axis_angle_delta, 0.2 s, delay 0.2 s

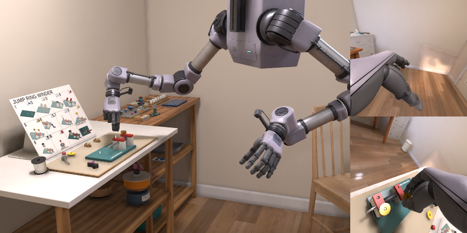R 512 -377 120, 3 -1 -100, 21 98 0, 17, tips 15 30 124, 22 61 126, 5 63 125, -12 42 56, -28 39 51. L 244 364 165, 72 -5 -69, -24 -95 -18, 96, tips 15 12 123, 26 -105 124, 5 -106 125, -16 -106 122, -40 -102 103. Base. Camera 823 1462 619, -30 -92 -24, -95 31 -2

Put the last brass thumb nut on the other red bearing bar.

right position: 0.5 1.6 -1.1; rotation: 0.37 0.83 0.41 2.2; gripper: 0.2; thumb: 0.2 1.9 -0.6; index: -0.1 -1.1 -0.3; middle: 0.0 -0.9 -0.3; ring: 0.0 0.0 0.1; little: 0.0 0.0 0.1
left position: -0.1 0.0 0.0; rotation: -0.44 0.40 -0.80 0.2
base: 0.0 0.0 0.0
